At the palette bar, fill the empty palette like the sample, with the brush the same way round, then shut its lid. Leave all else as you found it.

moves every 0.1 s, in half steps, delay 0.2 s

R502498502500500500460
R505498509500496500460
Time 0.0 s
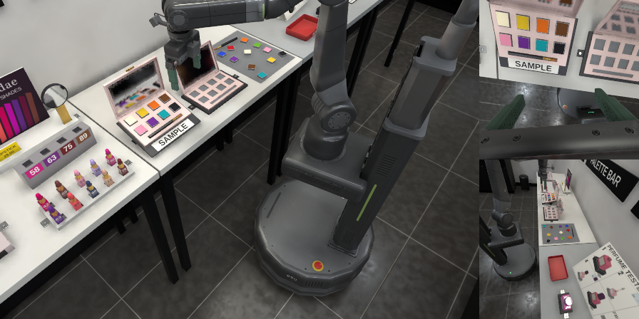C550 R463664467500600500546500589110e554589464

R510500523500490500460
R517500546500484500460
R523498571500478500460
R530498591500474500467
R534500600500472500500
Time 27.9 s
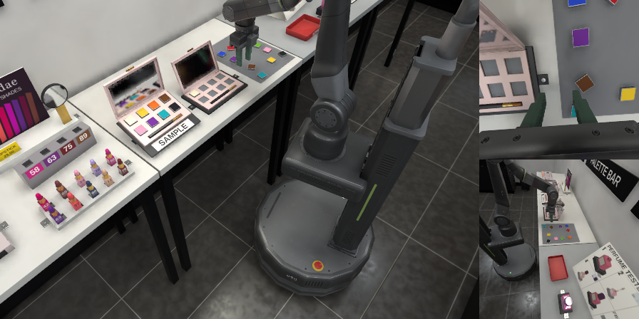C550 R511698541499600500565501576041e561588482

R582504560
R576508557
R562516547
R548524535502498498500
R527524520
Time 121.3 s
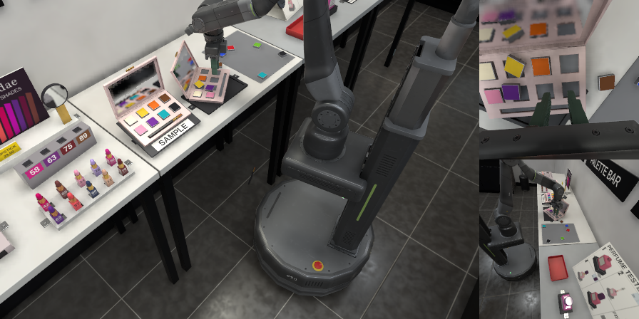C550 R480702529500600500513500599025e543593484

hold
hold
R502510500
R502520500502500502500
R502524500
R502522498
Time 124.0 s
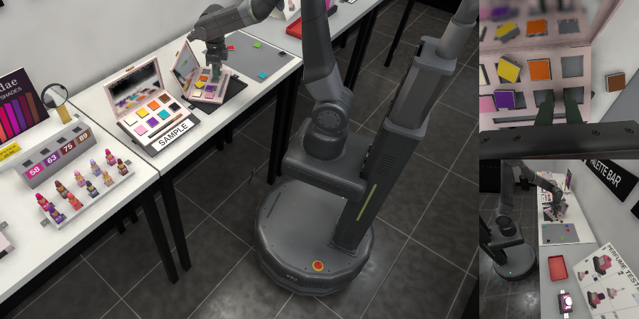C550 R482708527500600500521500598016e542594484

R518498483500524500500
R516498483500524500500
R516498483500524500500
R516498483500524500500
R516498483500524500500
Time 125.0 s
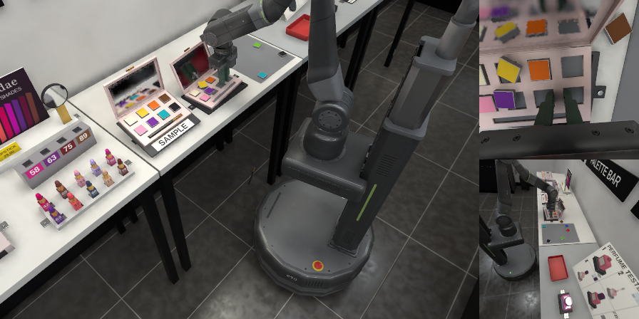C550 R489708519500600500560500580016e548591480

R505498493500508500500
hold
hold
hold
hold
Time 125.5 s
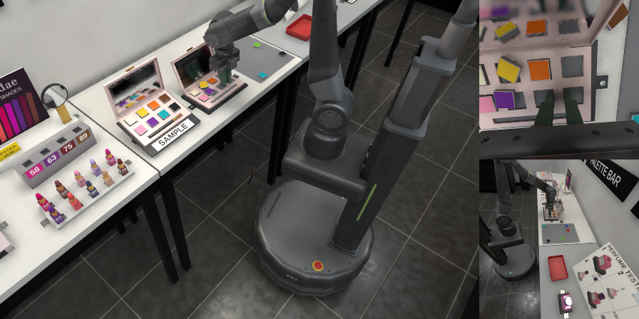C550 R490709518501600500565499576016e549591479

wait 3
R502496500
hold
hold
R500498500
R500502500
hold
R502502500502500502510
R502500500500500502508
hold
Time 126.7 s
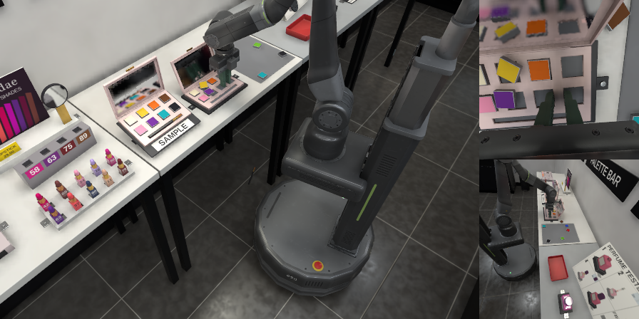C550 R490709518501600501566499575016e549591479

hold
hold
hold
hold
hold
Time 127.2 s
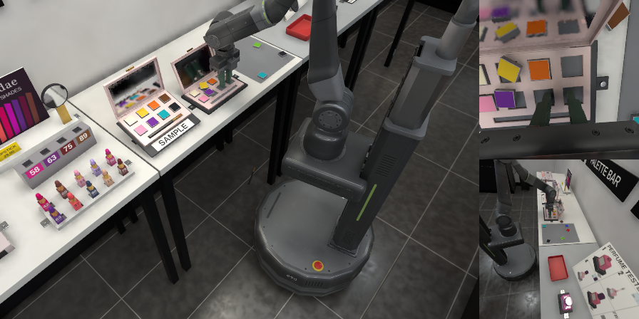C550 R490709518500600500566500575024e549591479

hold
hold
R502502500
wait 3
R502488498
R499476496500500500512
R488466486500502500500
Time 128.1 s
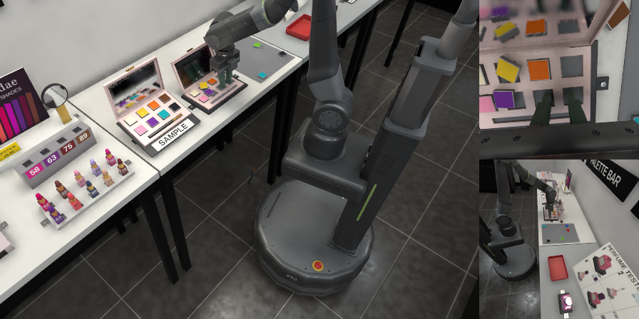C550 R490709518500600500566500575024e549591479

R472464474500504500500
R457476460500506500500
R450492453500508500500
R453500457500510500500
R462500465500510500500
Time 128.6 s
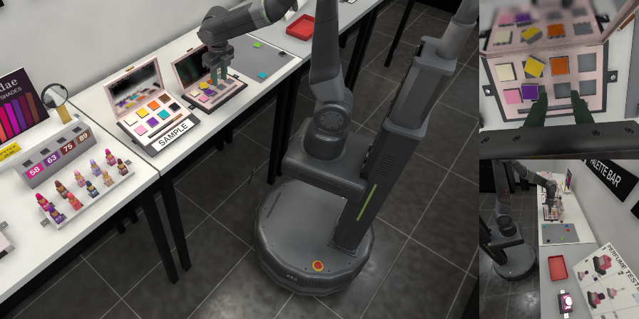C550 R482702510500600501569499572036e549590476

R476500475498508500500
R485500484
R495498493500502502500
hold
hold
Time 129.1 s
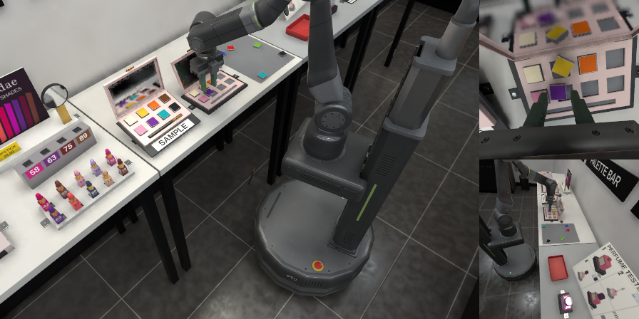C550 R475703504500600500573500568036e545591474

hold
hold
R500506500
R500514500
R502518500
R502518500
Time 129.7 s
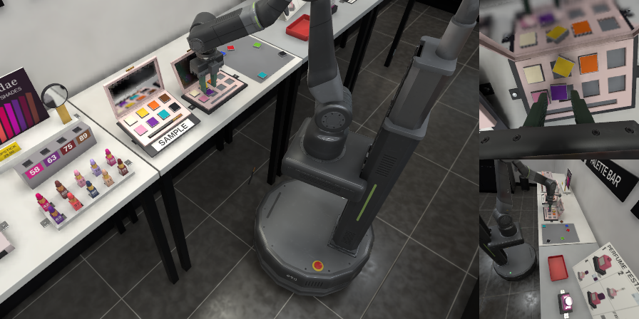C550 R475704504500600501573500568036e544592475

R502514500
R502508500
R502502500
hold
R502500500498500500490
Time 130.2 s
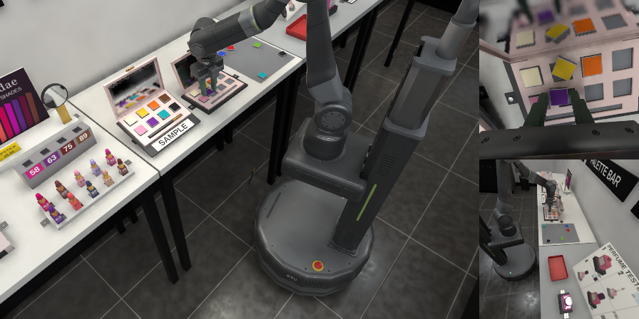C550 R475707504500600501573500568036e543592475

hold
hold
hold
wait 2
R500494500
R500488500
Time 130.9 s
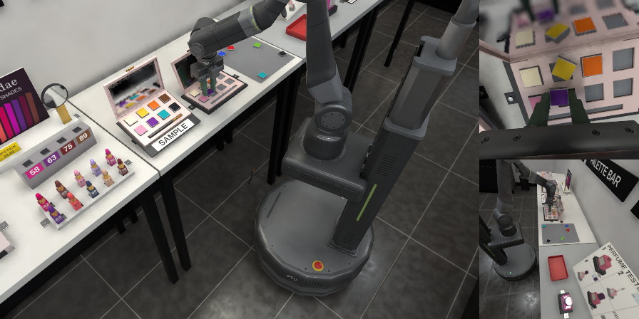C550 R475707504500600500573500568028e543592475

R504484501502494500500
R508482501502490500500
R512486502500486500500
R517494504500486500500
R515498504500492500500
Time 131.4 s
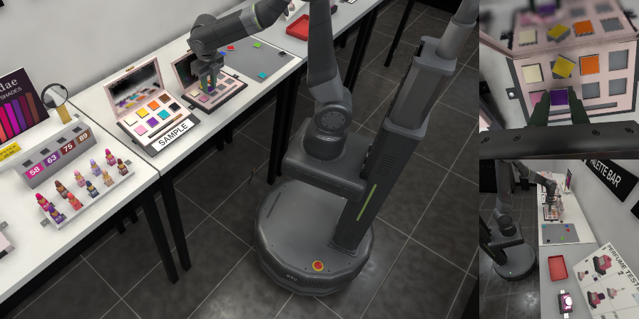C550 R476704504500600500568500573028e545591475

R510498502
hold
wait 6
R502500500
hold
hold
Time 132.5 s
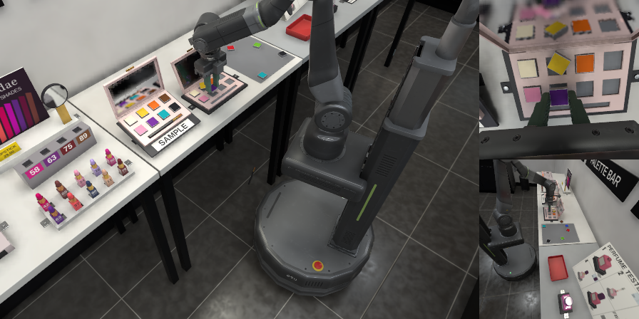C550 R478704505500600500566500575028e547591475

hold
R502506500
R502514500498500502500
R500514498
R500510500
R502504500
hold
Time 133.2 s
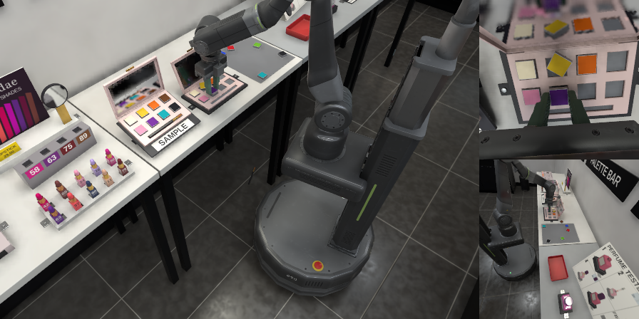C550 R478707505499600500566501575028e545591475

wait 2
R504498499
hold
R502496500
hold
R500498500
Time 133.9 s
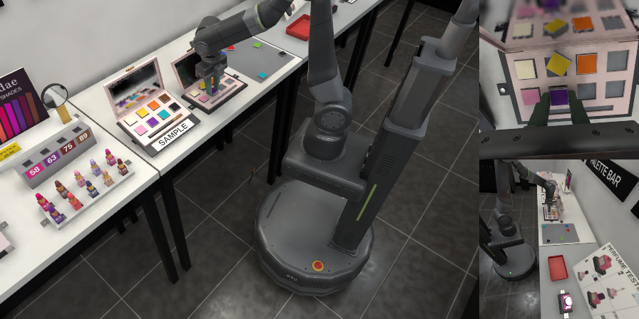C550 R479707505499600500566501575028e546591475

hold
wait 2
R502506500
R502512500500500500507
R502510500
hold
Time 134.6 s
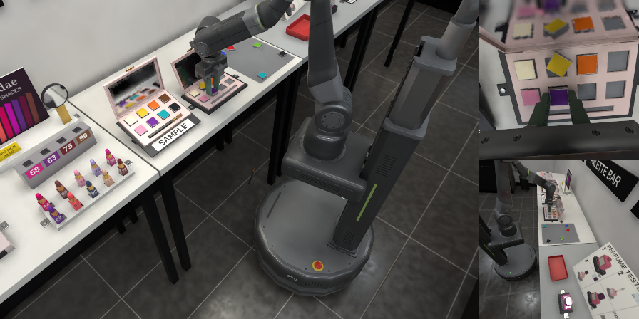C550 R478708505499600500566501575028e545592475

hold
hold
R502500500500500500494
hold
hold
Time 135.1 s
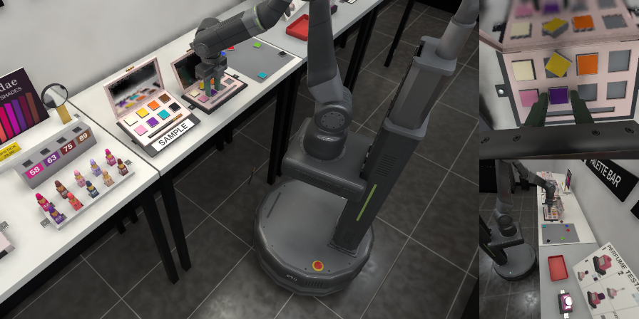C550 R479708505500600499566501575035e544592475

hold
hold
hold
hold
hold
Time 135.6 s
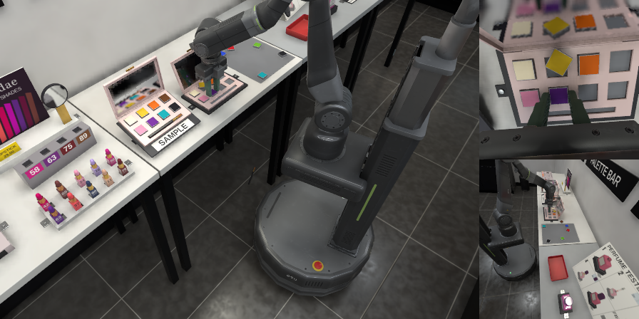C550 R478708505500600499566501575029e544592475

hold
hold
hold
hold
hold
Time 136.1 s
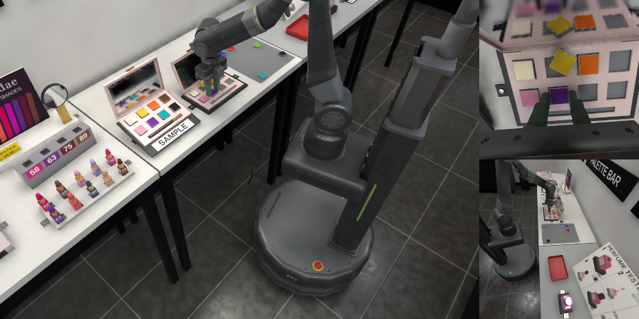C550 R478708504500600499566501575029e544592475

hold
hold
hold
hold
hold
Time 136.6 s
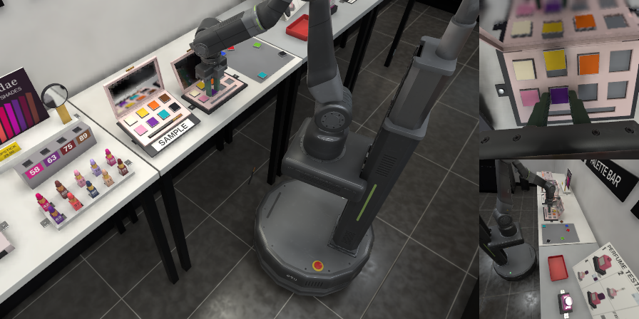C550 R478708505500600499566501575029e544592475

hold
hold
hold
hold
hold
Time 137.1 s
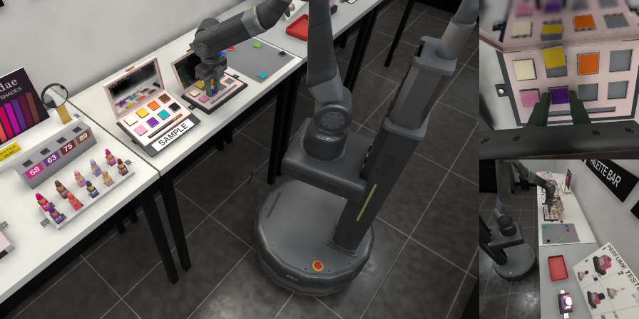C550 R478708505500600499566501575029e544592475

hold
hold
hold
hold
hold
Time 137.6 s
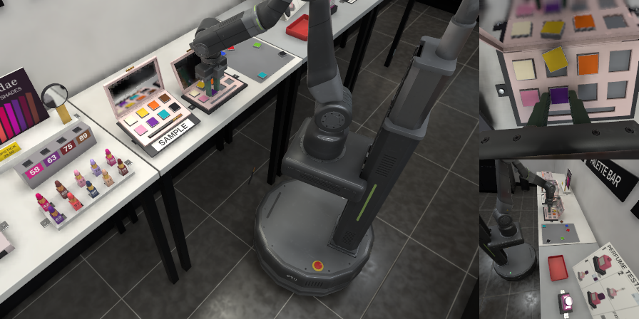C550 R478708505500600499566501575029e544592475

hold
hold
hold
hold
hold
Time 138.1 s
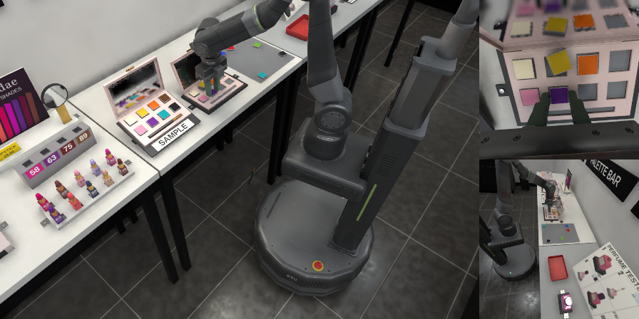C550 R478708505499600499566501575029e545592475

R502500502502500500500
hold
hold
hold
hold
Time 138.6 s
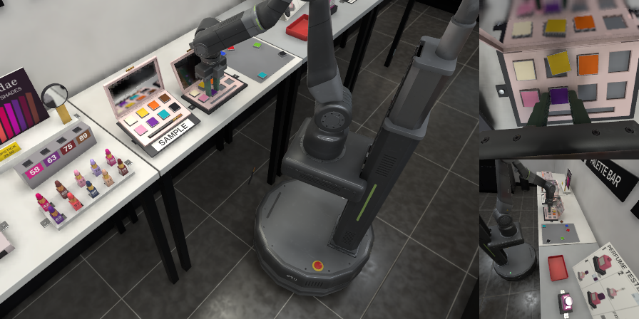C550 R478708505500600499566501575029e544592475

hold
hold
hold
hold
hold
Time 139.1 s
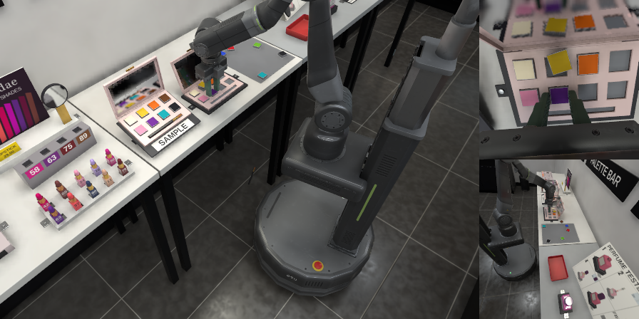C550 R478708505500600500566500575029e544592475

hold
hold
hold
hold
hold
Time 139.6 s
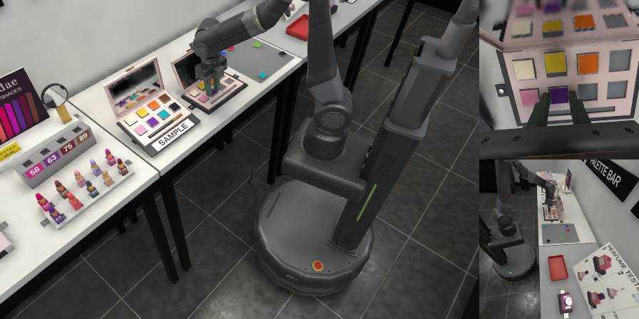C550 R478708505499600499566501575029e545592475

hold
hold
hold
hold
hold
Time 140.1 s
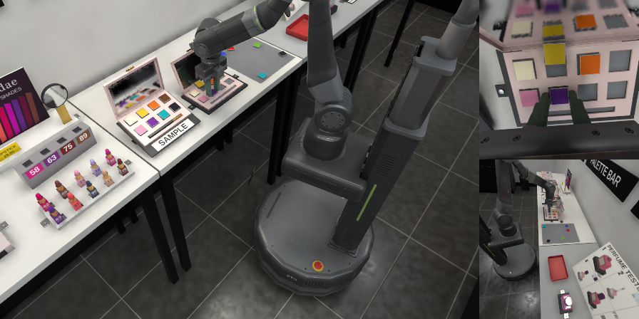C550 R478708505500600500566500575029e544592475

R502498500
hold
hold
hold
hold
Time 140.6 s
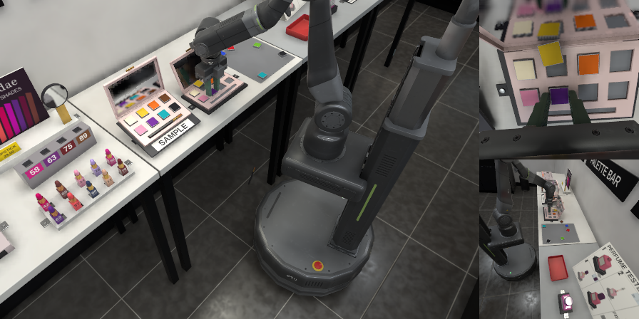C550 R479708504500600499566500575029e545592475

hold
hold
hold
R502500502500500500506
hold
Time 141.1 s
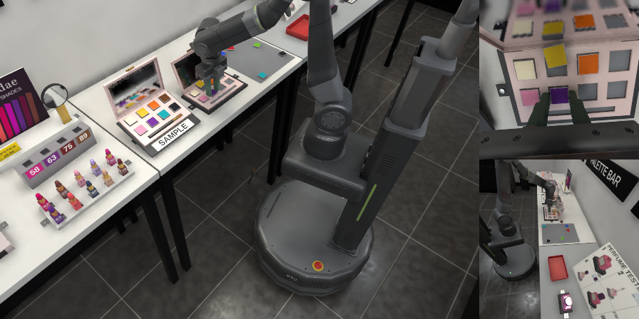C550 R478708505499600499566501575029e545592475

hold
hold
hold
R500504500
R500508500
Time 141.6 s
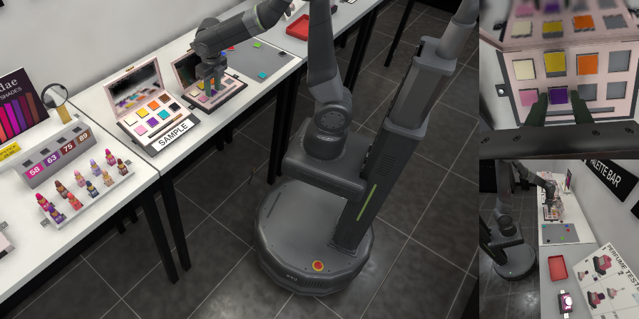C550 R479708505499600499566501575035e545592475

hold
hold
hold
hold
hold
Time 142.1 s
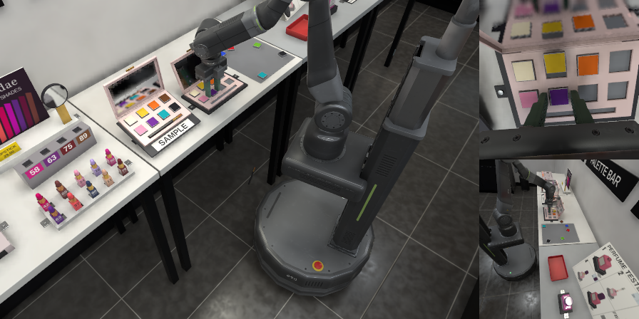C550 R478709505500600500566500575035e544592475

hold
hold
hold
hold
hold
hold
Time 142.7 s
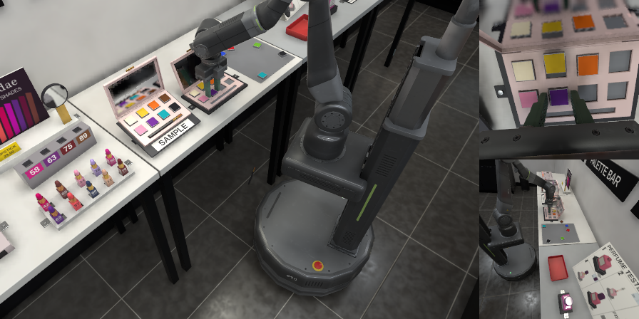C550 R478709505500600500566500575035e544592475

hold
hold
hold
hold
hold
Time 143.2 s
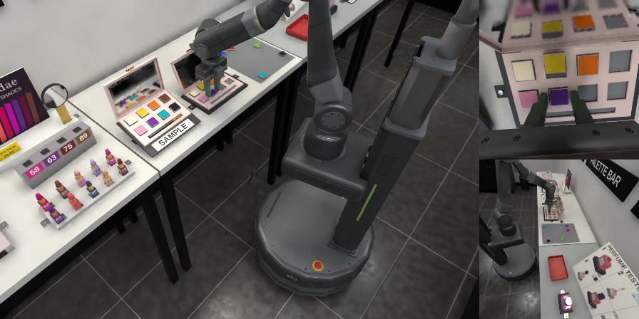C550 R478709505500600500566500575035e544592475

hold
hold
hold
hold
hold
hold
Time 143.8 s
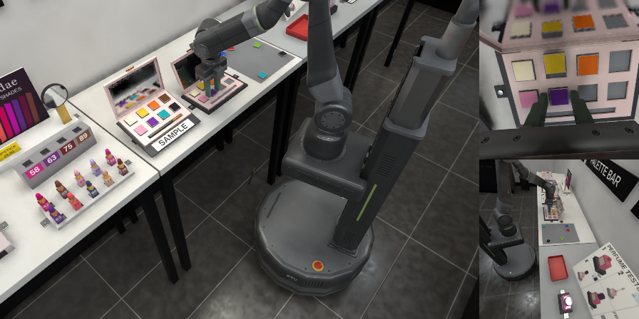C550 R478709505500600500566500575035e544592475

hold
hold
hold
hold
hold
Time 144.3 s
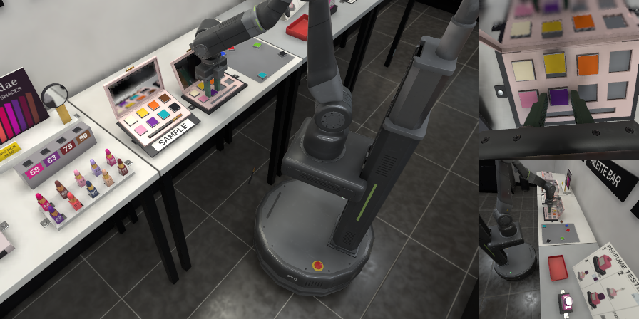C550 R478709505500600500566500575035e544592475

hold
hold
hold
hold
hold
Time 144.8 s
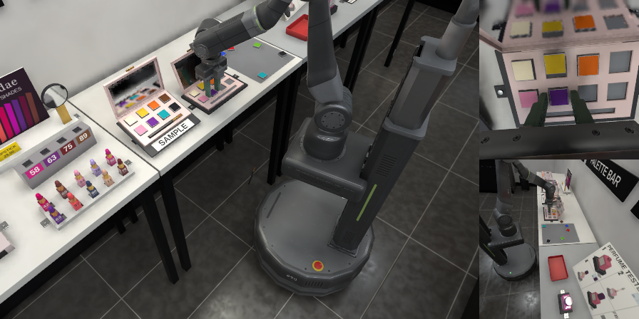C550 R478709505500600500566500575035e544592475

hold
hold
hold
hold
hold
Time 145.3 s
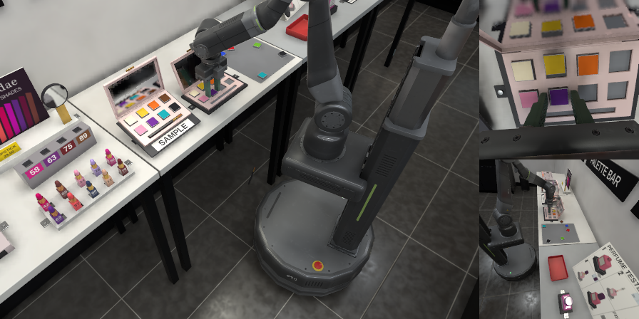C550 R478709505500600500566500575035e544592475

hold
hold
hold
hold
hold
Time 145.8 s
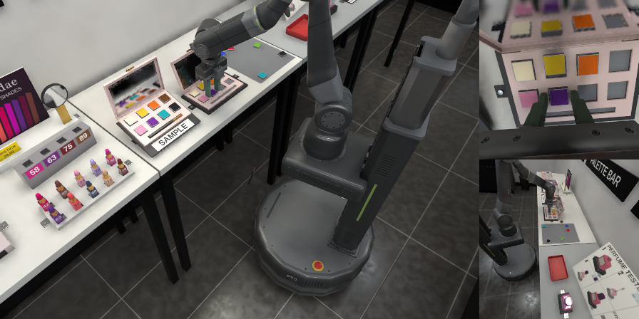C550 R478709505500600500566500575035e544592475

hold
hold
hold
hold
hold
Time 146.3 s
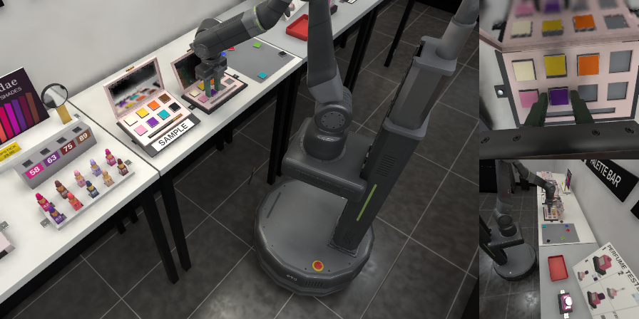C550 R478709505500600500566500575035e544592475

hold
hold
hold
hold
hold
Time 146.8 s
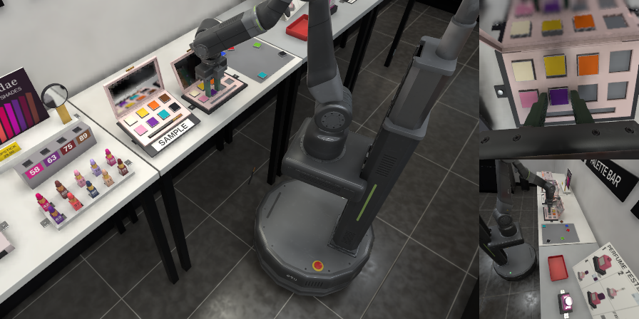C550 R478709505500600500566500575035e544592475

hold
hold
hold
hold
hold
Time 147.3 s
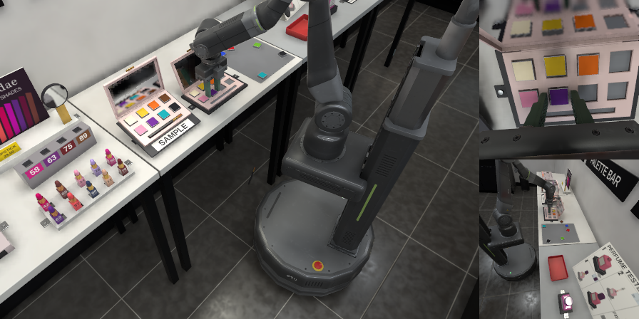C550 R478709505500600500566500575035e544592475

hold
hold
hold
hold
hold
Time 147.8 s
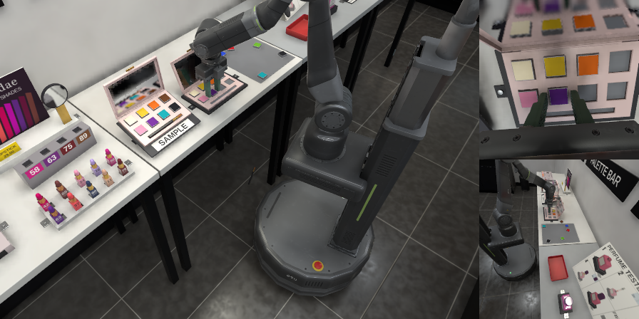C550 R478709505500600500566500575035e544592475

hold
hold
hold
hold
hold
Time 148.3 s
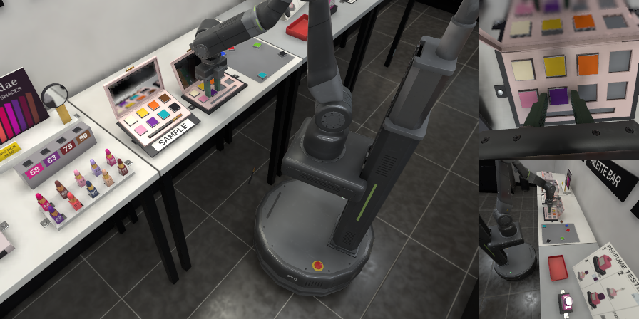C550 R478709505500600500566500575035e544592475

hold
hold
hold
hold
R502508500
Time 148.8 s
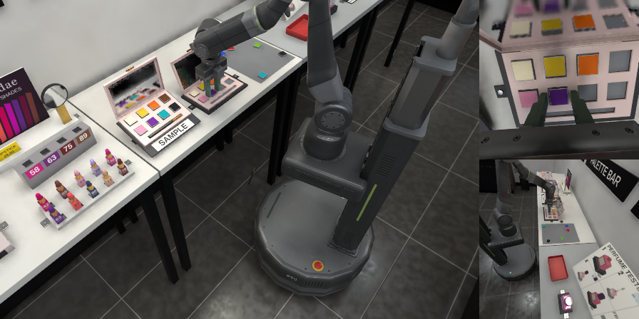C550 R478709505500600500566500575035e544592475

R502510500
R502512500
hold
hold
hold
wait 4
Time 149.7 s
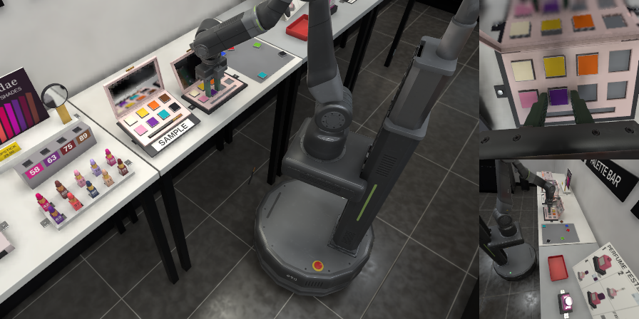C550 R478709505500600500566500575035e544592475

hold
hold
hold
hold
hold
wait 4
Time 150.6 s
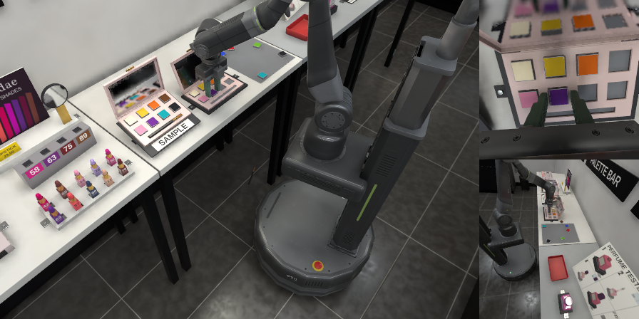C550 R478709505500600500566500575035e544592475

hold
hold
hold
hold
hold
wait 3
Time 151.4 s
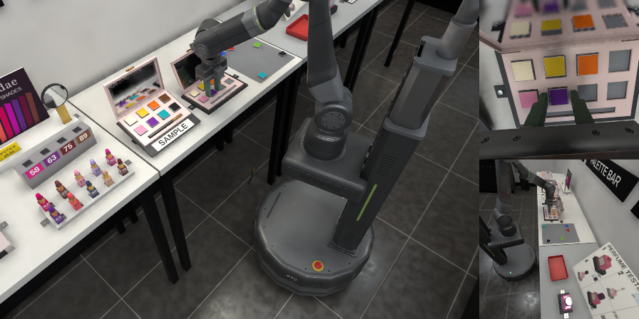C550 R478709505500600500566500575035e544592475

hold
hold
hold
hold
hold
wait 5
